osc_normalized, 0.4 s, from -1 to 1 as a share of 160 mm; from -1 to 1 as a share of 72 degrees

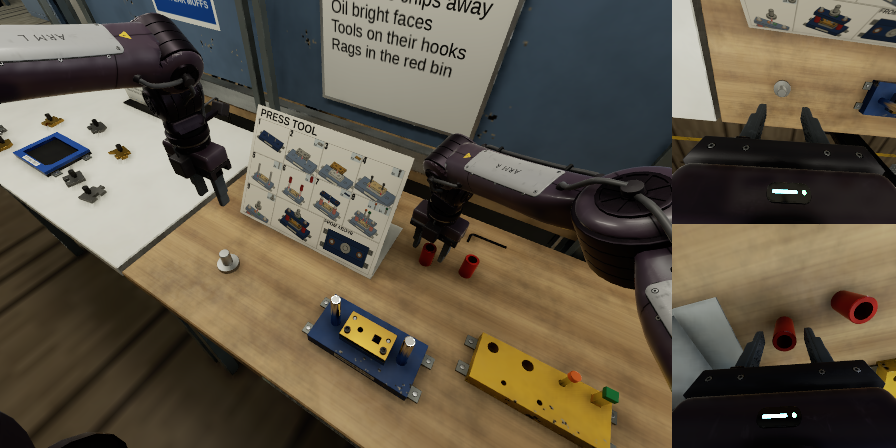R 629 -120 51, 0 0 -100, -49 -87 0, 56. L 553 349 222, 0 0 -100, -34 -94 0, 49. Base. Camera 135 16 667, 65 12 -75, 18 -98 0

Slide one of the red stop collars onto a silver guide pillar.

[-0.002, -0.002, 0.000, 0.000, 0.000, 0.000, 0.70, 0.000, 0.000, 0.000, 0.000, 0.000, 0.000, 0.11, 0.000, 0.000, 0.000]
